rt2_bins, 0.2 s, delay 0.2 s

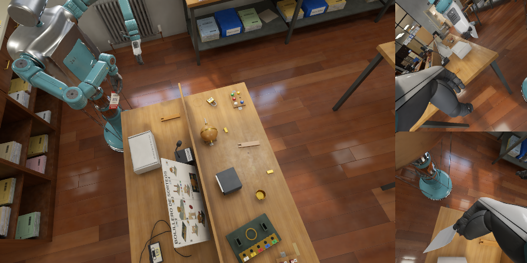R 350 -100 236, 0 -71 -71, 0 71 -71, 0, tips 12 45 122, 21 44 124, 3 50 124. L 395 196 217, 0 0 -100, -47 88 0, 39, tips 15 -20 124, 21 -74 125, 4 -74 125. Base. Camera 1173 -758 1311, -20 41 -89, 96 26 -10

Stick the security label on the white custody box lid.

0 128 128 128 128 128 128 255 128 128 128 128 128 128 128 128 128 128 128 128 128 128 128 150 128 128 128 128 128 128 128 128 128 121 112 131
